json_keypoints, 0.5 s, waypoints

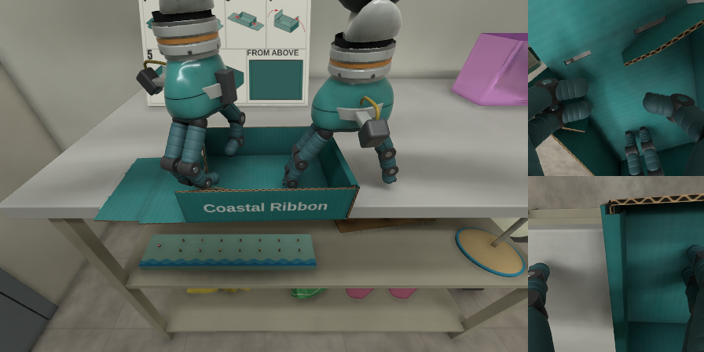R 441 -111 823, 1 -8 -100, -2 100 -8, 126, tips 0 -75 146, 12 74 147, -12 74 147. L 443 62 842, 1 -6 -100, 91 -41 3, 46, tips 0 32 130, 12 -31 130, -12 -30 131. Base. Head 0 40. Camera 191 -1 1036, 77 0 -64, 0 -100 0
{"right": {"points": [439.3, -100.7, 942.8, 442.5, -183.6, 829.4, 439.3, -38.1, 817.0], "thumb": [0.0, -75.3, 145.8], "index": [11.5, 74.3, 146.7], "middle": [-11.5, 73.9, 147.1]}, "left": {"points": [442.1, 69.7, 961.5, 472.8, 48.9, 842.7, 412.8, 75.9, 840.7], "thumb": [0.0, 32.5, 129.8], "index": [11.5, -31.2, 130.5], "middle": [-11.5, -29.7, 130.8]}, "base": [0.0, 0.0, 0.000], "head": [0.000, 0.696]}

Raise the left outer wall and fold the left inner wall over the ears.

{"right": {"points": [439.0, -95.9, 927.8, 440.5, -182.8, 820.5, 438.7, -47.6, 798.4], "thumb": [0.0, -74.6, 145.2], "index": [11.5, 63.4, 150.5], "middle": [-11.5, 66.9, 149.1]}, "left": {"points": [445.6, 160.3, 1006.3, 481.0, 141.5, 888.4, 418.4, 162.7, 884.8], "thumb": [0.0, 32.0, 129.6], "index": [11.5, -31.6, 130.5], "middle": [-11.5, -30.6, 130.8]}}
